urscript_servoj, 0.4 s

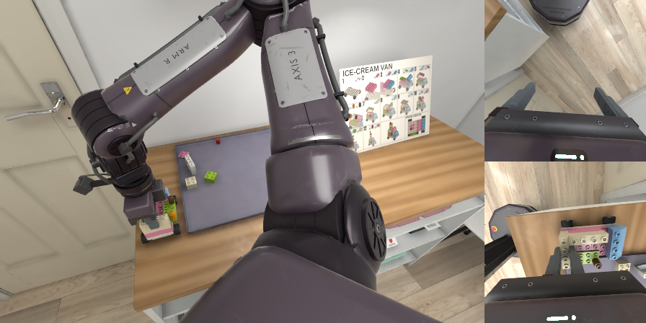R joints -37 136 34 124 -59 21 -66, 406 -236 89, 0 0 -100, 70 -71 0, 14. L joints 121 21 -115 93 -76 28 159, 504 90 140, 0 0 -100, 0 100 0, 110. Torso joints 629. Base. Head -63 43. Camera 93 -75 545, 33 -65 -68, -89 -45 0
servoj([-0.6485, 2.3723, 0.5997, 2.1713, -1.0303, 0.3731, -1.1550]) # right
rq_move(222) # right
servoj([2.1093, 0.3710, -2.0048, 1.6195, -1.3247, 0.4848, 2.7699]) # left
rq_move(0) # left
set_torso([0.629])
set_base([0.000, 0.000, 0.0000])
set_head([-1.0985, 0.7521])

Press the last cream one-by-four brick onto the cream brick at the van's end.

servoj([-0.6511, 2.3710, 0.5982, 2.1742, -1.0276, 0.3682, -1.1539]) # right
rq_move(199) # right
servoj([2.1094, 0.3715, -2.0045, 1.6206, -1.3248, 0.4845, 2.7705]) # left
set_base([0.000, 0.000, -0.0002])
